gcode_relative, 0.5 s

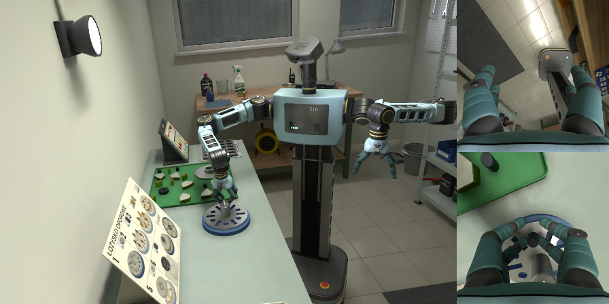R 460 -264 56, -20 -4 -98, -18 98 0, 20, tips 19 -18 131, 19 18 131, -19 16 130, -19 -15 130. L 330 300 208, 0 0 -100, 0 -100 0, 112, tips 19 66 131, 19 -66 131, -19 -66 131, -19 66 131. Base. Camera 1500 289 783, -82 -41 -40, -41 91 -8

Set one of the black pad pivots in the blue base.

T1 G91 G1 X-0.4 Y1.0 Z-6.6 A-0.2 B-0.3 C0.0 S19.8
